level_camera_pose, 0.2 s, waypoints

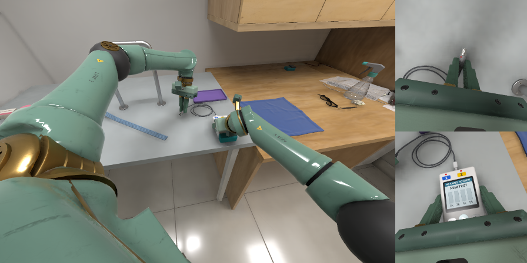R 110 394 444, -11 69 71, 99 0 16, 70. L -69 388 549, -11 97 -23, -89 0 46, 11. Camera 420, 0 70 72, 100 0 0
R527598361489569571599500516070 L483597387489597477411500546011

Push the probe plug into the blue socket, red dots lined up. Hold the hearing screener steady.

R528595359486568571598502518060 L488593386499597474407508535000
